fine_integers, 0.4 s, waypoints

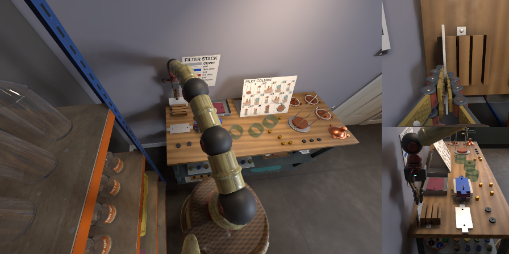R 858 -5 126, 0 0 -100, -98 22 0, 3. Base. Camera 50 168 927, 52 -19 -83, -34 -94 0
85849,-506,12606,19621,-24448,8,289,0,0,0

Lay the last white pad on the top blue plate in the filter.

85159,-793,17954,19630,-24415,-12,0,29,5,3
